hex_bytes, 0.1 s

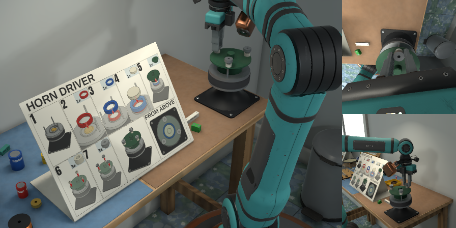R 145 640 1277, 1 100 0, 45 0 89, 24. Base. Camera 818, 0 58 82, 100 0 0

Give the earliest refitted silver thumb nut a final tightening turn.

7FE7FC7FF8077F69ADE2F800800800
